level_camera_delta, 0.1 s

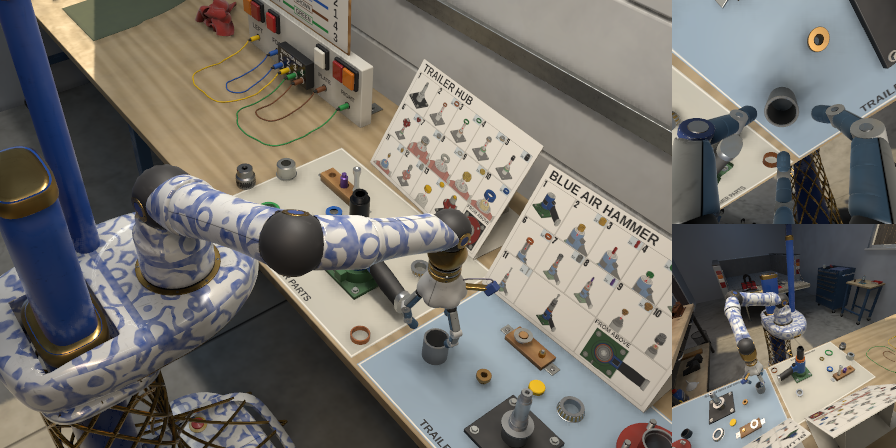R 201 1132 938, 1 100 0, -60 1 -80, 71, tips 0 -43 146, 38 22 146, -38 21 146. Base. Camera 1231, 0 68 73, 100 0 0

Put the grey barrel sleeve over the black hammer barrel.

R502508502500500500501t500501500i500500500m500500500 B500500500
